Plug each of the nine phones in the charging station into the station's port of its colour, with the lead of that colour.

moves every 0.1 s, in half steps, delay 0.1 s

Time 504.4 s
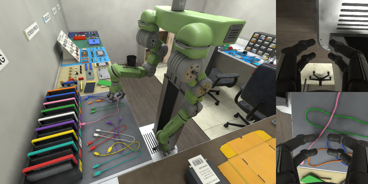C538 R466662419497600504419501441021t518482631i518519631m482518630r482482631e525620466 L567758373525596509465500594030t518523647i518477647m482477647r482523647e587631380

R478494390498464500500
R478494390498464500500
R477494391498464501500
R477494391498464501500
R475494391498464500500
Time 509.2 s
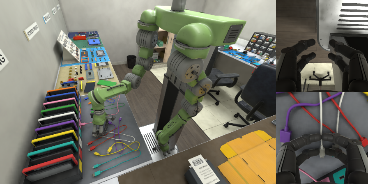C538 R452668355499599483486483403000t518492632i518506633m482513631r482487630e496622428 L567758373525596510465500594030t518523647i518477647m482477647r482523647e587631380

Rt500519484i500472475m500474481r500527481
hold
hold
Rr500527480
hold
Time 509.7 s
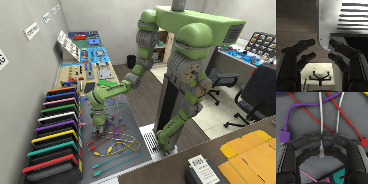C538 R452668355499599483486483403000t518493631i518506632m482511629r482487631e496622428 L567758373525596510465500594030t518523647i518477647m482477647r482523647e587631380

hold
hold
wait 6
R501492502
R501480502500502500500
R506464510504512501500
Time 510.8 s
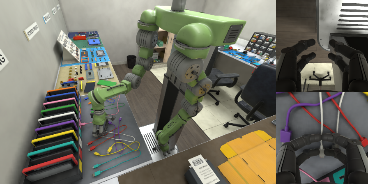C538 R452668355499599483486483402000t518493631i518506632m482511629r482487631e496622428 L567758373525596510465500594030t518523647i518477647m482477647r482523647e587631380

R515458522508526500500
R528462538511548498500
R542474549512568495500e527490523
R548486555512582493500
R553500554513586491500
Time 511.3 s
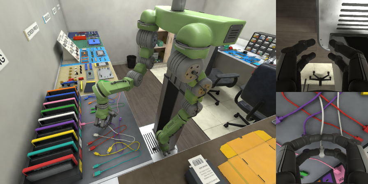C538 R458659363496599491453490412000t518493631i518506632m482511629r482487631e500619431 L567758373525596510465500594030t518523647i518477647m482477647r482523647e587631380

R554516548511582490500
R552526541506574491500
R538532530501554494500
R523536516501532496500
R511530507500514498500
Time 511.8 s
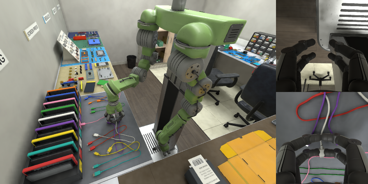C538 R471663374500600499408499462000t518493631i518506632m482511629r482487631e507617441 L567758373525596510465500594030t518523647i518477647m482477647r482523647e587631380

R503522503
hold
R500506500
hold
hold
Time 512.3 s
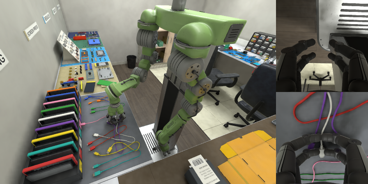C538 R472668375500600499405500468000t518493631i518506632m482511629r482487631e508618442 L567758373525596509465500594030t518523647i518477647m482477647r482523647e587631380

hold
hold
hold
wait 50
R500500500500500500500
hold
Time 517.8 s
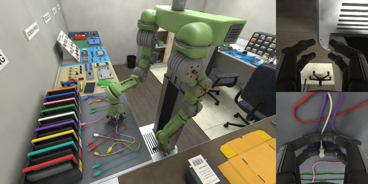C538 R472668375500600500405500468000t518493631i518506632m482511629r482487631e508618442 L567758373525596509465500594030t518523647i518477647m482477647r482523647e587631380

hold
hold
hold
Rt500517486i500474478m500477484r500525481
R500504502t500507493i500487488m500487492r500514490
Rt500493498i500506496m500502499r500500497
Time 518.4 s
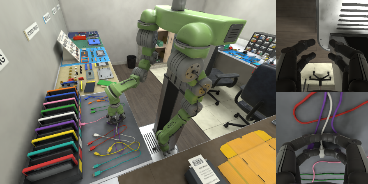C538 R472668375501600500405500468000t518493631i518506632m482511629r482487631e508618442 L567758373525596509465500594030t518523647i518477647m482477647r482523647e587631380

Rt500488499i500514499m500508501r500493500
Rt500486501i500516500m500510502r500492501
Rt500491501m500509502r500491502
Ri500505501m500504501r500492502
Rm500501500r500493502
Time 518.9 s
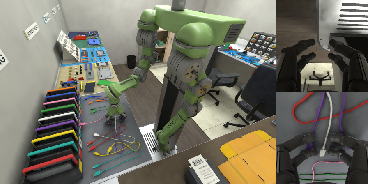C538 R472668375501600500405500467025t518479630i518520630m482521631r482482629e508618442 L567758373525596510465500594030t518523647i518477647m482477647r482523647e587631380

Rt500500501m500499500r500494502
Rt500501501
Rt500501500r500495503
R501502502
R502498500
